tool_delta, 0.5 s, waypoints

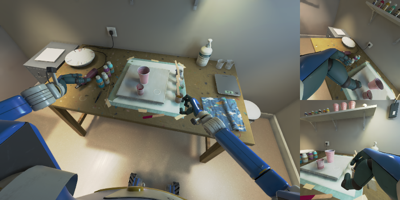R 175 630 434, -64 65 41, 24 -34 91, 18, tips 17 24 106, 17 70 108, 6 43 74. L -313 443 460, 65 41 64, 76 -30 -58, 68, tips 15 -5 125, 21 -88 126, 4 -88 125. Camera 789, 0 80 60, 100 0 0

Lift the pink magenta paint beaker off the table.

R499480597527456484501t500500501i500500500m500500500 L412502670472483531501t500500500i500500499m500500500
